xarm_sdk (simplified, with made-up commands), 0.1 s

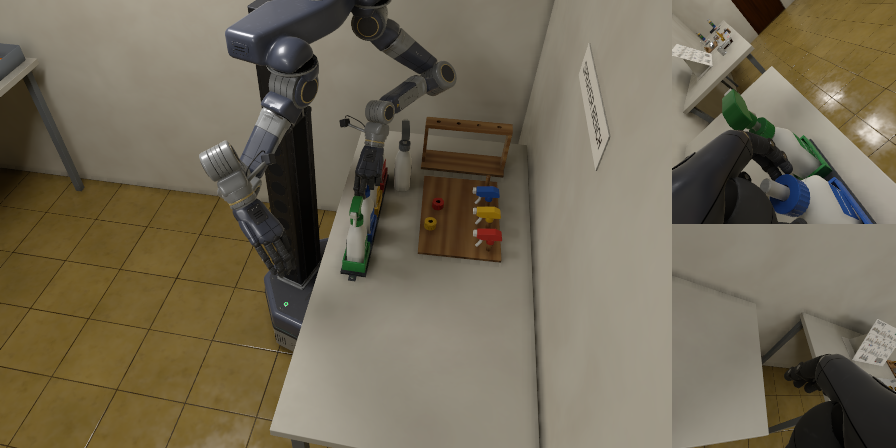R 263 -602 412, 0 0 -100, 97 -25 0, 96, tips 15 -12 123, 21 106 124, 4 106 125, -13 107 122, -28 104 102. L 230 -101 199, 0 0 -100, -21 98 0, 46, tips 15 -16 124, 24 -77 125, 6 -77 125, -10 -40 66, -21 -39 59. Base. Camera 821 -1241 1331, -37 60 -71, 87 50 -3
right.set_servo_cartesian([262.6, -601.7, 411.6, -179.9, -0.1, 75.2])
right.set_gripper_position(850)
right.move_thumb(15.0, -12.1, 123.1)
right.move_index(21.1, 105.7, 124.2)
right.move_middle(4.0, 106.3, 125.3)
right.move_ring(-12.5, 106.7, 121.6)
right.move_little(-28.1, 104.4, 102.2)
left.set_servo_cartesian([230.3, -100.9, 199.3, -179.7, 0.2, -167.8])
left.set_gripper_position(407)
left.move_thumb(15.4, -16.4, 124.2)
left.move_index(24.0, -77.3, 125.2)
left.move_middle(6.5, -77.4, 125.4)
left.move_ring(-9.6, -39.9, 66.1)
left.move_little(-21.1, -38.9, 59.3)
base.move(0.0, 0.0, 0.0)

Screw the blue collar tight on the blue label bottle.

right.set_servo_cartesian([262.2, -601.6, 411.7, -179.9, -0.2, 75.2])
right.move_ring(-12.6, 106.7, 121.6)
left.set_servo_cartesian([229.8, -100.8, 199.2, -179.8, 0.3, -167.9])
left.set_gripper_position(206)
left.move_thumb(15.4, -28.4, 124.2)
left.move_index(24.0, -65.4, 125.2)
left.move_middle(6.5, -65.4, 125.3)
left.move_ring(-9.6, -40.0, 66.1)
left.move_little(-20.8, -38.8, 59.3)
